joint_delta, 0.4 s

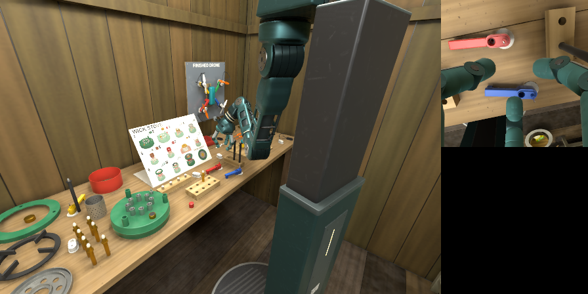R joints 24 13 113 44 -108 108, 465 -90 933, 19 -5 -98, -43 -90 -3, 43, tips 0 -30 152, 25 15 153, -26 15 152. Torso joints 721. Base. Camera -329 489 1352, 75 -53 -40, -57 -82 1

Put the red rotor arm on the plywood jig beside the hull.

R441562259465558455499t500500500i500500500m500500500 B500500500
